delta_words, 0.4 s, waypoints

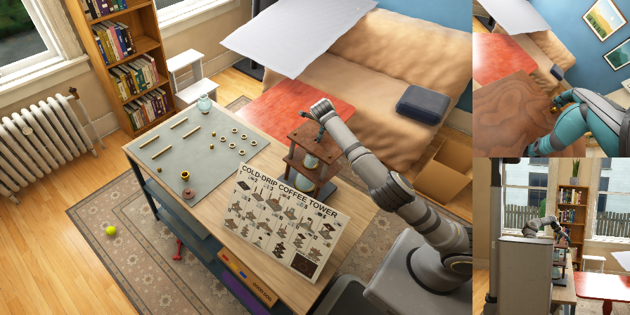R 337 756 771, 0 100 0, 74 0 67, 75, tips 13 -4 104, 17 83 105, 3 84 105. Base. Camera 1063, -1 75 66, 100 1 0

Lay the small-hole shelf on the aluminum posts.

R left 1 down 1 tipaway 0 open 6t500493499i500506499m500505500 B500500500
